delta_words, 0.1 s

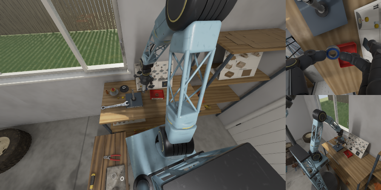R 25 676 583, 1 100 0, 27 0 96, 31, tips 0 -29 158, 30 95 176, 0 25 160, -30 97 176. Camera 854, 0 80 60, 100 0 0

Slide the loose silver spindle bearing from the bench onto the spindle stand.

R left 51 up 20 near 8 ccw 4 close 15t500506497i500500500m500490495r500500500
